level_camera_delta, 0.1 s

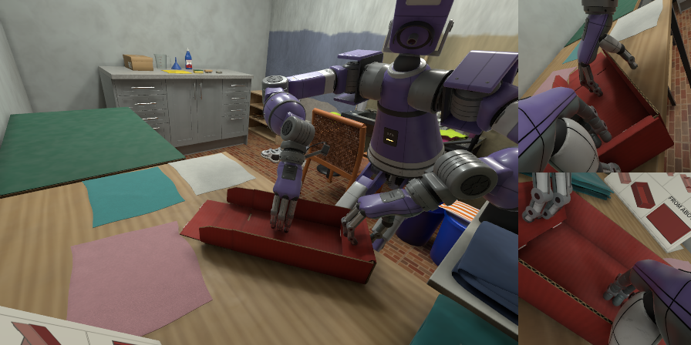R 108 387 510, 0 100 3, -24 3 -97, 85, tips 15 -3 124, 21 96 126, 4 97 125, -13 97 122. L 265 355 412, -6 100 1, 97 6 -23, 28, tips 15 -28 125, 21 -71 126, 4 -72 125, -12 -68 122. Base. Camera 406, 4 46 89, 100 -8 0

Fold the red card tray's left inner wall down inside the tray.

R500501500500500500501t500500500i500500500m500500500r500500500 L503505500499500491496t500496500m500500500r500501500
